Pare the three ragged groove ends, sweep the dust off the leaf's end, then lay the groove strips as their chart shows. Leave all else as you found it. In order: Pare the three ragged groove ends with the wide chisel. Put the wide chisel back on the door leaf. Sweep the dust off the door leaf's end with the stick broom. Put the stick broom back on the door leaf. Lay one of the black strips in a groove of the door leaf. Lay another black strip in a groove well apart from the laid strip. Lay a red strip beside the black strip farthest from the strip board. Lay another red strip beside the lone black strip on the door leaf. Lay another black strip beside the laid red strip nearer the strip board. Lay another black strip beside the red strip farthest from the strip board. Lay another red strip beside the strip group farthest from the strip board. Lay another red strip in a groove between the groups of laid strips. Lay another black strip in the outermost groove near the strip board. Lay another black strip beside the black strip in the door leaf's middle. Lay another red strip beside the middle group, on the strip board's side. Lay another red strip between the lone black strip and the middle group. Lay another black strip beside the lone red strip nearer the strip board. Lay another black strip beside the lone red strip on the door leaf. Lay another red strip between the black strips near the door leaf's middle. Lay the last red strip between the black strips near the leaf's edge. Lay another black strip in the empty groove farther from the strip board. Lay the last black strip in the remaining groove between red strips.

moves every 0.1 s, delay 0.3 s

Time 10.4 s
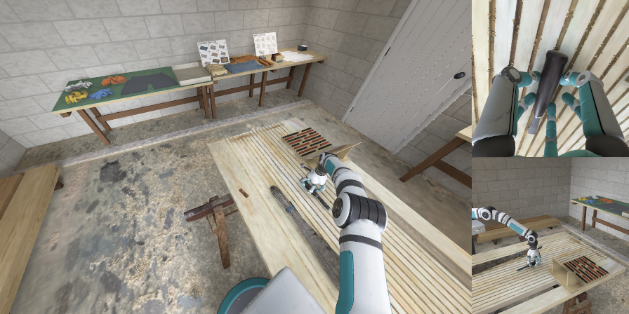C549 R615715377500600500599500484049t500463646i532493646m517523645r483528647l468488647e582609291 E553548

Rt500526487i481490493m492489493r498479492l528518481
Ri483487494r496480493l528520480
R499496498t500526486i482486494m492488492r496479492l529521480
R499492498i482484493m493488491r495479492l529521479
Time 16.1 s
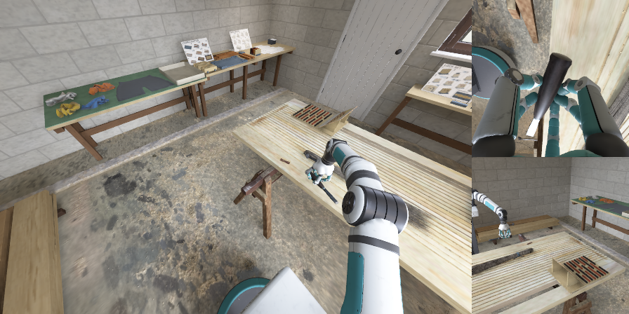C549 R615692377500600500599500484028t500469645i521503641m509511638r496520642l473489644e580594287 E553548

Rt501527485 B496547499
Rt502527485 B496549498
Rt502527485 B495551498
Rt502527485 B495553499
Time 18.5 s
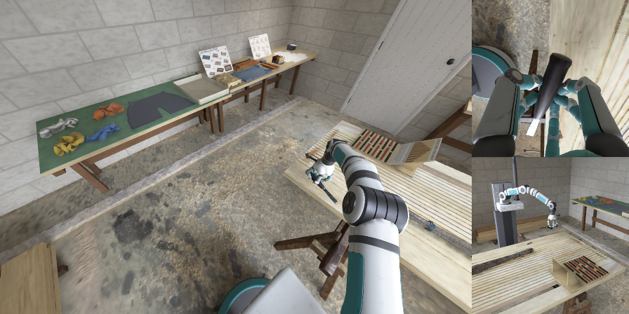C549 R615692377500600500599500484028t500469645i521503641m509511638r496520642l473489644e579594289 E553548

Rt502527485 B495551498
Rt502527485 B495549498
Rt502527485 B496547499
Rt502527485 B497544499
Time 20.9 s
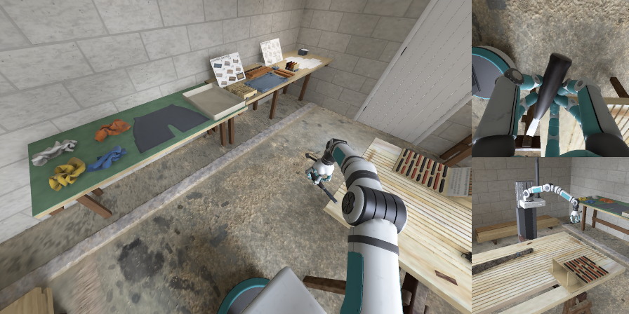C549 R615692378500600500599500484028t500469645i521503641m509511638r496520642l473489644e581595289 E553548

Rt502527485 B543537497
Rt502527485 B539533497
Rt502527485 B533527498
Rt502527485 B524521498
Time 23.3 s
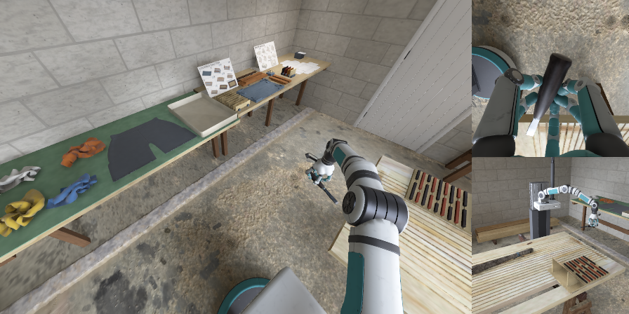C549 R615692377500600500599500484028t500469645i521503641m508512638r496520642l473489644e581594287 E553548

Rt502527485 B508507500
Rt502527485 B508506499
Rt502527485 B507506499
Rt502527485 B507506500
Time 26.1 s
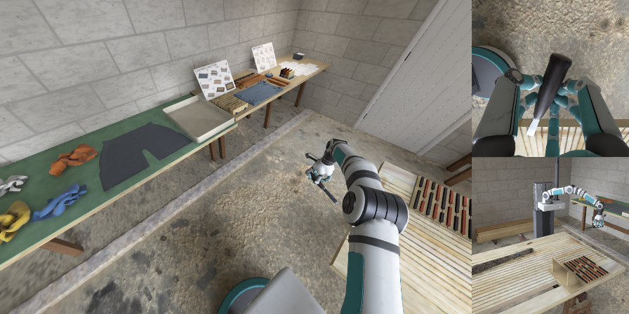C549 R615692377500600500599500484028t500469645i521503641m508512638r496520642l473489644e581594287 E553548

Rt502527485 B504503500
Rt502527485 B504503500
Rt502527485 B504503500
Rt502527485 B504503499
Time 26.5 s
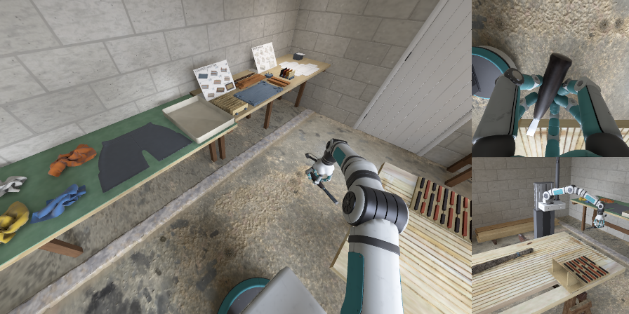C549 R615692377500600500599500484028t500469645i521503641m508512638r496520642l473489644e581594287 E553548

Rt502527485 B504504499
Rt502527485 B504504500
Rt502527485 B504503500
Rt502527485 B504503500
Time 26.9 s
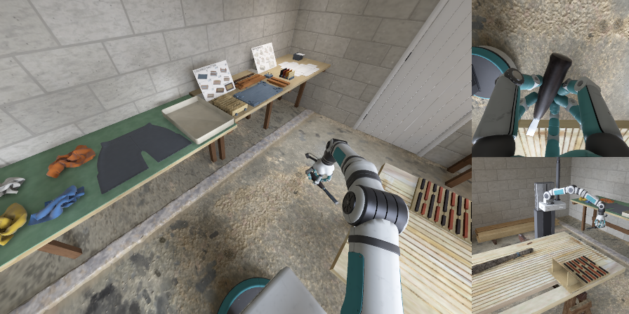C549 R615692377500600500599500484028t500469645i521503641m508512638r496520642l473489644e581594287 E553548

Rt502527485 B504504500
Rt502527485 B504504500
Rt502527485 B504503499
Rt502527485 B504503499
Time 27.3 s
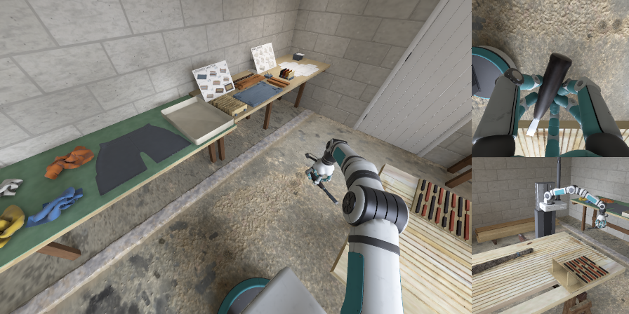C549 R615692377500600500599500484028t500469645i521503641m508512638r496520642l473489644e580594287 E553548

Rt502527485 B504504500
Rt502527485 B499499501
Rt502527485
Rt502527485
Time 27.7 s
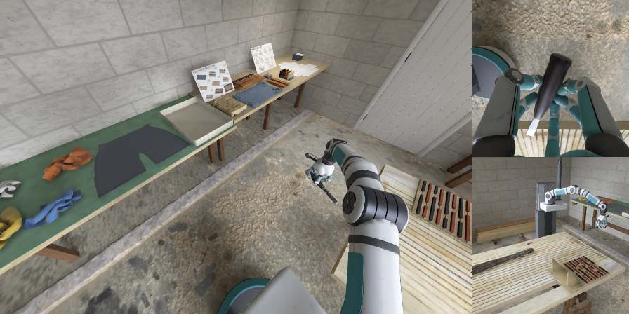C549 R615692377500600500599500484028t500469645i521503641m508512638r496520642l473489644e581594287 E553548

Rt502527485
Rt502527485
Rt502527485
Rt502527485
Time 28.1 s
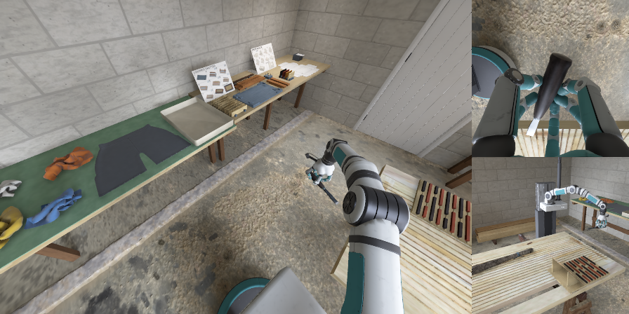C549 R615692377500600500599500484028t500469645i521503641m508512638r496520642l473489644e581594288 E553548

Rt502527485
Rt502527485
Rt502527485
Rt502527485
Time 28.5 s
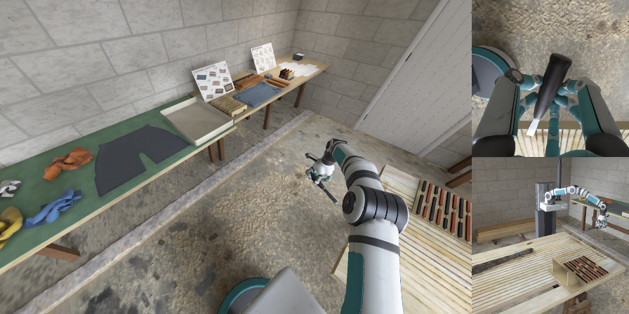C549 R615692377500600500599500484028t500469645i521503641m508512638r496520642l473489644e581594287 E553548

Rt502527485
Rt502527485
Rt502527485
Rt502527485
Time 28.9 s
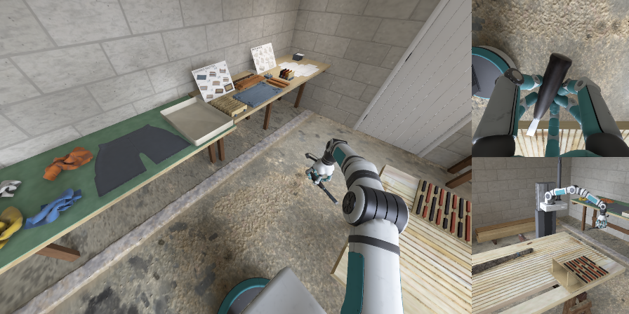C549 R615692377500600500599500484028t500469645i521503641m508512638r496520642l473489644e581594287 E553548

Rt502527485
Rt502527485 B498498500
Rt502527485 B496497500
Rt502527485 B496496500
Rt502527485 B497497500
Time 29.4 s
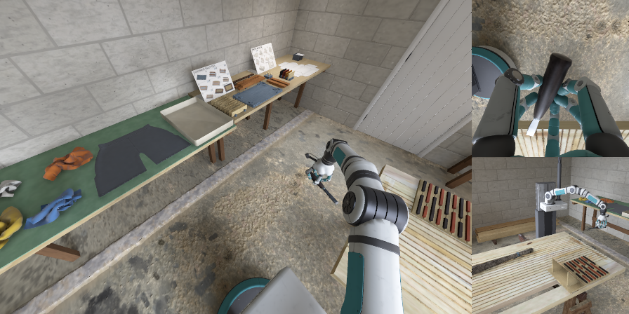C549 R615692377500600500599500484028t500469645i521503641m508512638r496520642l473489644e581594287 E553548

Rt502527485 B501501500
Rt502527485
Rt502527485
Rt502527485
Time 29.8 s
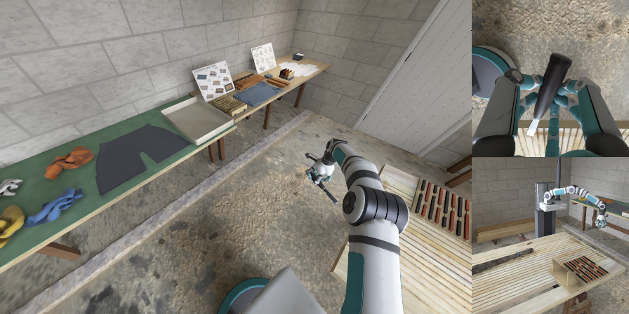C549 R615692377500600500599500484028t500469645i521503641m508512638r496520642l473489644e581594288 E553548

Rt502527485
Rt502527485
Rt502527485
Rt502527485
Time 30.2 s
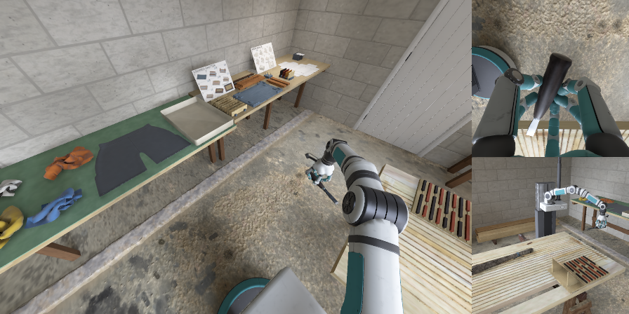C549 R615692377500600500599500484028t500469645i521503641m508512638r496520642l473489644e580594287 E553548

Rt502527485
Rt502527485
Rt502527485
Rt502527485
Rt502527485
Rt502527485
Rt502527485
Rt502527485
Rt502527485
Rt502527485
Rt502527485
Rt502527485
Rt502527485
Rt502527485
Rt502527485
Rt502527485
Rt502527485
Rt502527485
Rt502527485
Rt502527485
Rt502527485
Rt502527485
Rt502527485 E498501
Rt502527485 E482502
Rt502527485 E455505
Rt502527485 E422509
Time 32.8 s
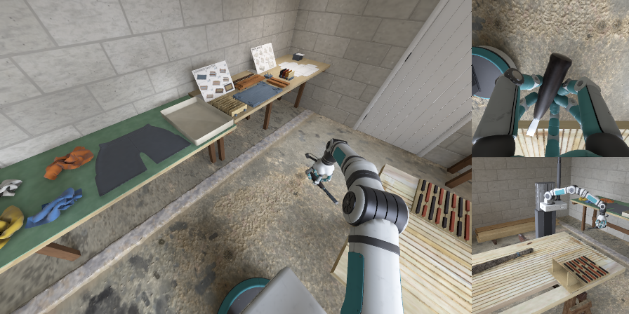C549 R615692377500600500599500484028t500469645i521503641m508512638r496520642l473489644e581594287 E553548

Rt502527485l524530478 E391513
Rt502527485 E367516
Rt502527485 E354517
Rt502527485 E354517
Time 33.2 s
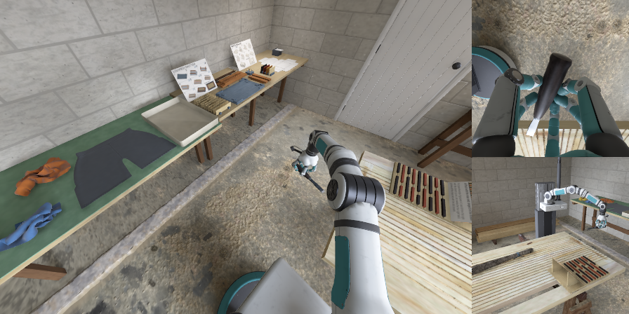C549 R599692389500600500600500494028t500469645i521503641m508512638r496520642l473489644e574594296 E547549

Rt502527485 E365516
Rt502527485 E388514
Rt502527485 E419510
Rt502527485
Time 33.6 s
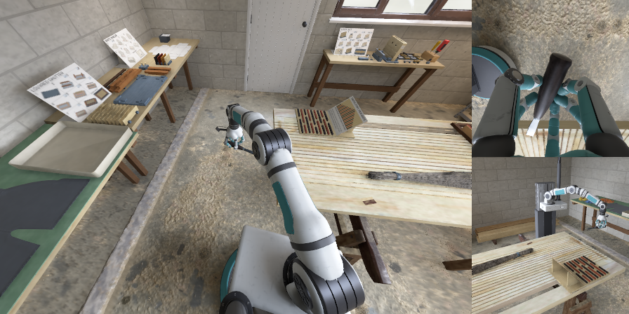C554 R483690418500600500583500555028t500469645i521503641m508512638r496520642l473489644e519592329 E510553

Rt502527485
Rt502527485
Rt502527485
Rt502527485
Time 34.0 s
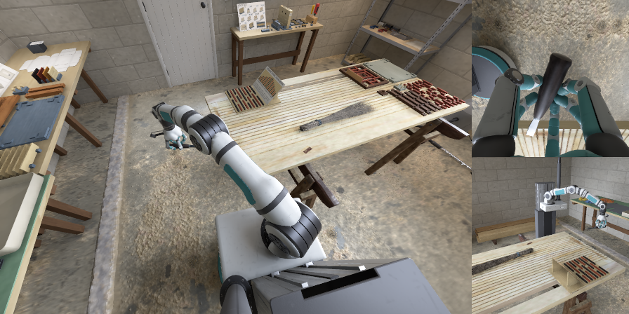C557 R410689397500600500554500584028t500469645i521503641m508512638r496520642l473489644e478591330 E486556

Rt502527485
Rt502527485
Rt502527485
Rt502527485
R503498499500500501500t502527485
R508497500501500503500t502527485
R515494502503500506500t502527485
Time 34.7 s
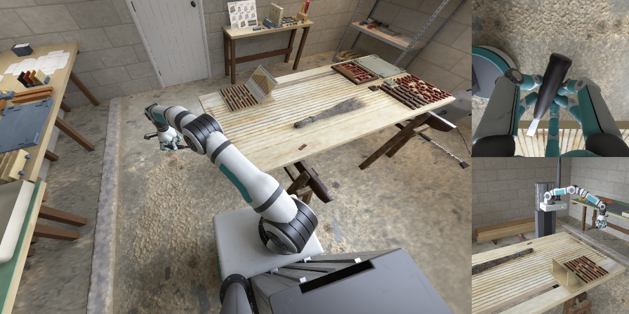C557 R406689395500600500552500585028t500469645i521503641m508512638r496520642l473489644e476591329 E485556

R523491503505500510500t502527485
R530489503506500513500t502527485
R535488503507500515500t502527485
R537488504507500516500t502527485
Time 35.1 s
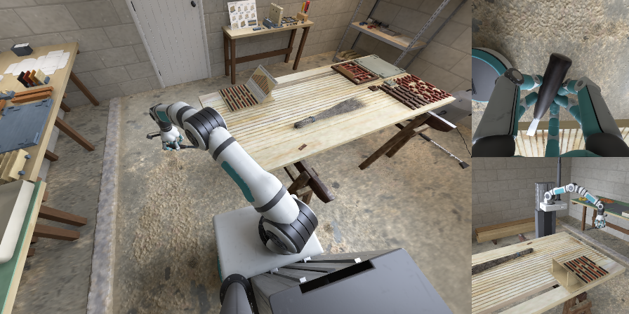C557 R410688396494600503552501585028t500469645i521503641m508512638r496520642l473489644e479585329 E485556

R537488504507500517500t502527485
R536489504507500516500t502527485
R531490504506500513500t502527485
R526492503505500510500t502527485
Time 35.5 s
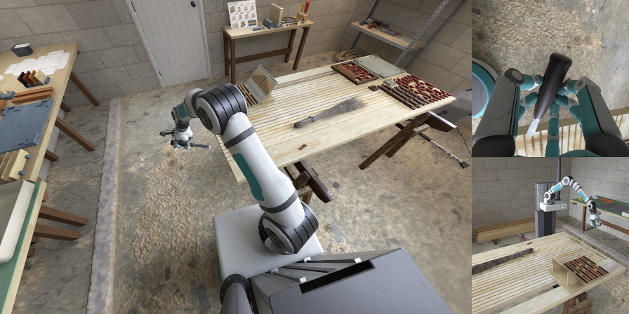C557 R423684398471595513551504586028t500469645i521503641m508512638r496520642l473489644e492566326 E485556

R523493502504500510500t502527485
R523493502504500510500t502527485
R523492503505500510500t502527485
R524492502505500510500t502527485
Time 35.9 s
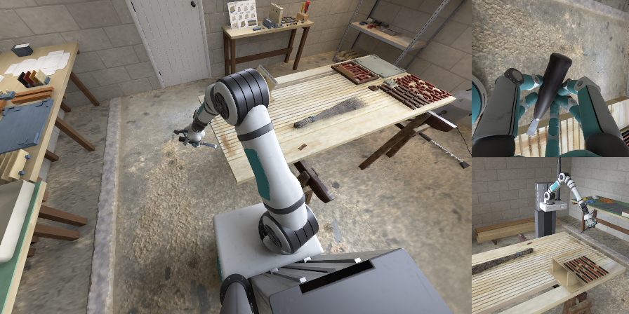C557 R435680400454586521551506586028t500469645i521503641m508512638r496520642l473489644e503556324 E485556

R527491503506500512500t502527485
R532491504507500514500t502527485
R533492505508500515500t502527485
R530494504507500515500t502527485
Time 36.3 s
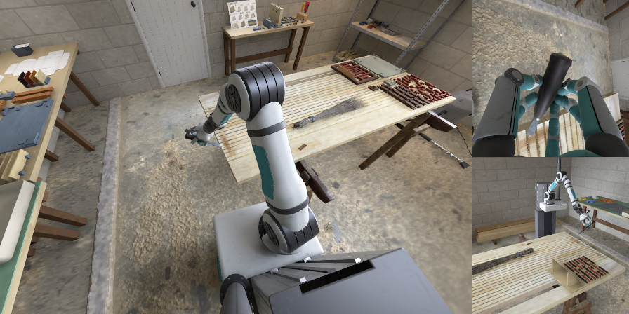C557 R445677401441576527550508586028t500469645i521503641m508512638r496520642l473489644e510553324 E485556

R521502502506501511500t502527485
R510510500504501506500t502527485
R502513498502500503500t502527485
R499511498t502527485
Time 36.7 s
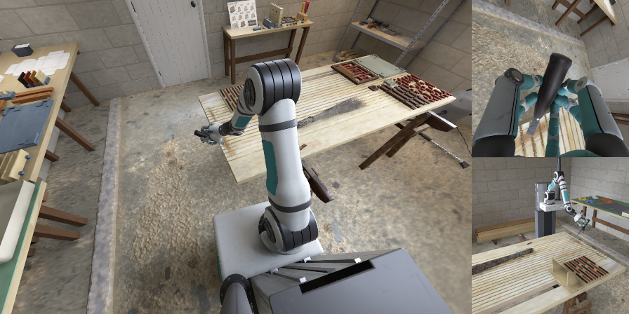C557 R457674403427559534549509587028t500469645i521503641m508512638r496520642l473489644e519552327 E485556

R500506498t502527485
Rt502527485
R501499499t502527485
Rt502527485
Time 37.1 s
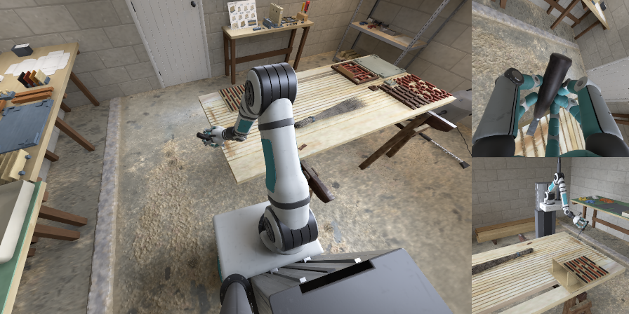C557 R458680403425555536549509587028t500469645i521503641m508512638r496520642l473489644e519556331 E485556

Rt502527485
Rt502527485
Rt502527485
R500499499t502527485
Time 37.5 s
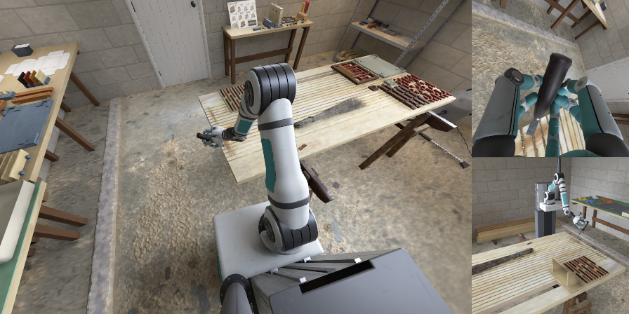C557 R458680403425555536549509587028t500469645i521503641m508512638r496520642l473489644e519556332 E485556

Rt502527485
Rt502527485
Rt502527485
Rt502527485
Rt502527485
Rt502527485
Rt502527485
Rt502527485
Rt502527485
Rt502527485
Rt502527485
Rt502527485
Rt502527485
Rt502527485
Rt502527485
Rt502527485
Rt502527485
Rt502527485
Rt502527485
Rt502527485
Rt502527485
Rt502527485
Rt502527485
Rt502527485
Rt502527485
Rt502527485
Rt502527485
Rt502527485
Rt502527485
Rt502527485
Rt502527485
Rt502527485
Rt502527485
Rt502527485
Rt502527485
Rt502527485
Rt502527485
Rt502527485
Rt502527485
Rt502527485
R500500498t502527485
R498505496499500500500t502527485
R497509494498500500500t502527485
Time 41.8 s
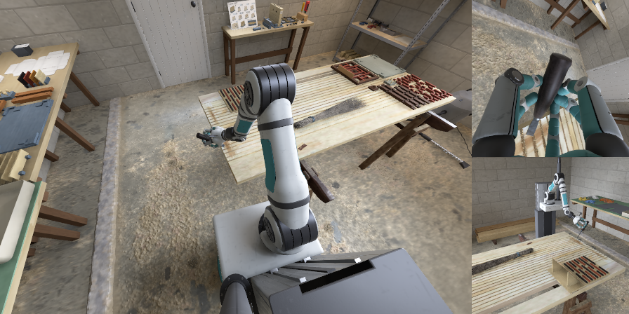C557 R457680403425555536549509587028t500469645i521503641m508512638r496520642l473489644e519557332 E485556

R499509496t502527485
R500508498t502527485
R501508499t502527485
R506507501t502527485
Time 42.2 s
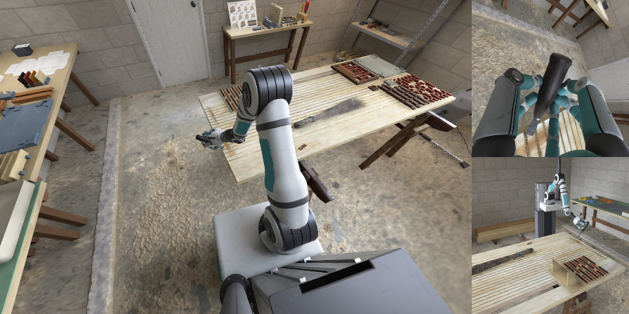C557 R456682401425556535549510587028t500469645i521503641m508512638r496520642l473489644e518558332 E485556

R520504507t502527485
R534502513499500500500t502527485i481479493l523530479
R540501515t502527485
R540501515t502527485
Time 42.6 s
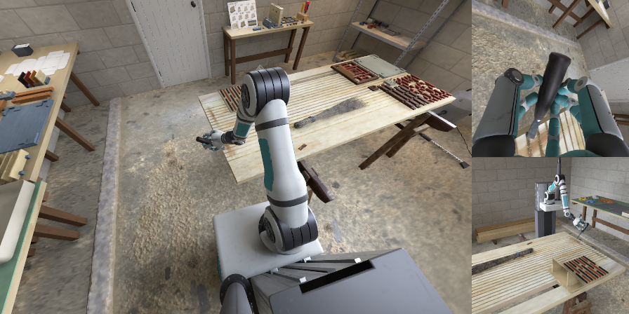C557 R457686401425556535548510587028t500469645i521503642m509511638r497520641l473489644e517560335 E485556

R539501515t502527485
R539500515t502527484
R539500515t502527484
R529499511t502527484
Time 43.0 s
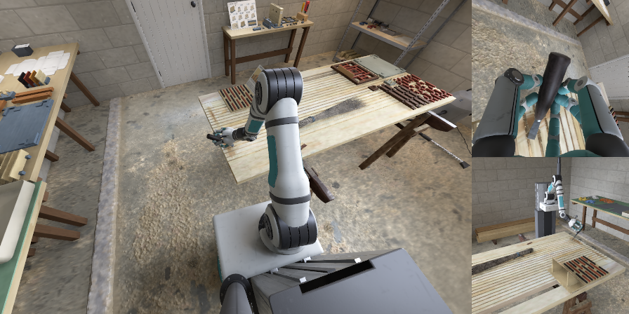C557 R473687408425557535548510587028t500468645i521502642m509511638r497520641l474489644e526561338 E485556

R496494497t502527484
R465491484t502527484
R450493478t502527485
R450496478t502527485
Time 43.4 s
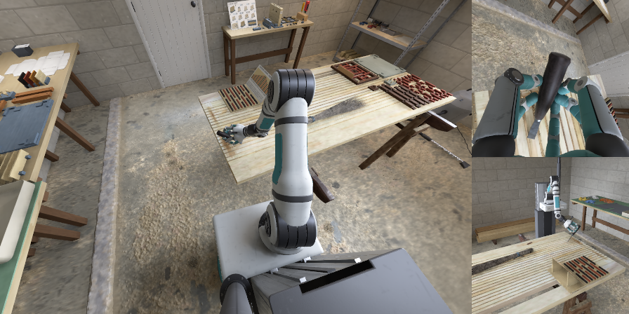C557 R486686413425557535549510587028t500469645i521503642m509511638r497520641l473490644e534563340 E485556

R452498478t502527485
R459500481t502527485
R477506489t502527485
R499510498t502527485
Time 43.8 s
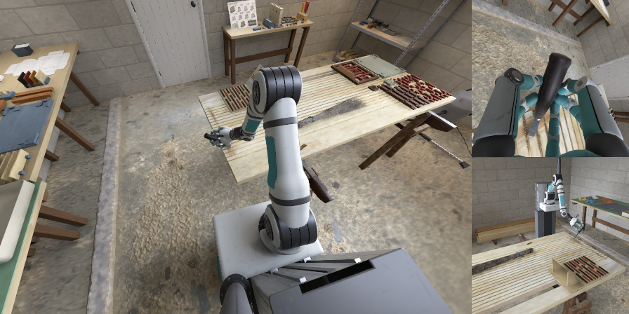C557 R465684405425557535549511587028t500469645i521503641m509511638r496520642l473489644e524559335 E485556

R521506508t502527485
R535502513t502527484i481479492
R540501515t502527484
R540501515t502527484
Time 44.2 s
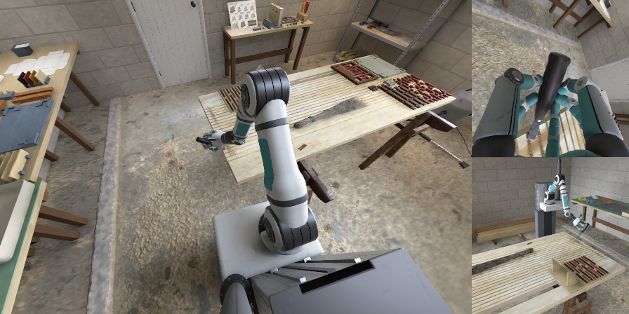C557 R458687402425557535548510587028t500468645i522502642m510511638r497520641l474490644e518560335 E485556

R539501515t502527484
R540501515t502527484i480479492m488485485
R540501515t502527485
R529499511t502527485
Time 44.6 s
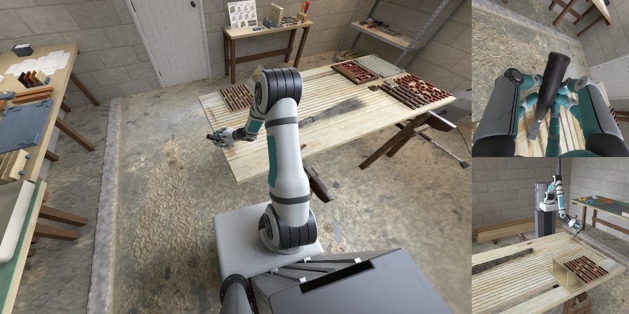C557 R473687408425557535548510587028t500468645i522502642m510511638r497520641l474490644e526561338 E485556

R496494497t502527485
R466491484t502527485
R452493478t502527485
R451496478t502527485
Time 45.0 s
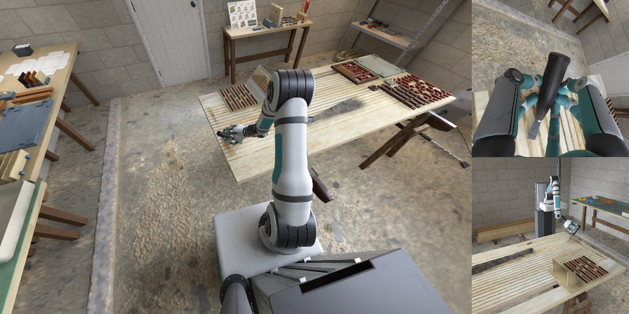C557 R485687413426557535549510587028t500469645i522502642m509511638r497520641l474490644e534563340 E485556

R451499478t502527485
R458499481t502527485
R477498489t502527485
Rt502527485
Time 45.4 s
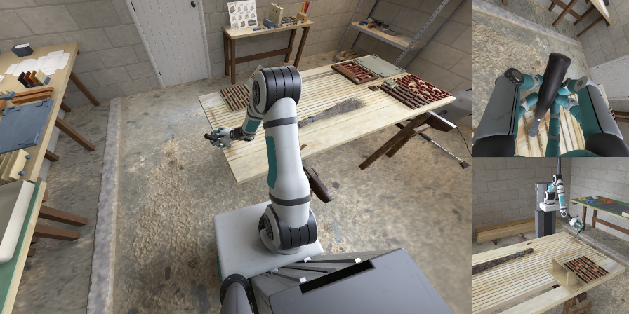C557 R468685406425557535549511587028t500469645i521503642m509511638r497520642l473490644e524560336 E485556

Rt502527485
Rt502527485
Rt502527485
R501502499t502527485
